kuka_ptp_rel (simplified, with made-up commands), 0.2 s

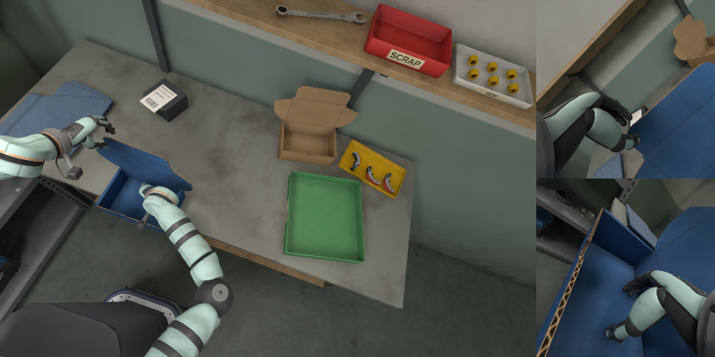R joints 65 34 -60 84 84 -61 13, 539 -12 864, 1 1 -100, 49 87 1, 61, tips 10 2 104, 18 76 106, 4 77 105. L joints 74 37 -38 104 65 -109 94, 595 75 1121, 34 -9 -94, -94 2 -34, 25, tips 12 -21 104, 18 -58 106, 3 -58 106. Torso joints 250. Base. Camera 336 -354 1757, 43 0 -90, 30 -94 15

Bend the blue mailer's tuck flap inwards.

R: GRIP(60.1)
L: PTP_REL {A1 -2.02, A2 -0.30, A3 -0.99, A4 0.36, A5 -2.83, A6 1.77, A7 0.18}
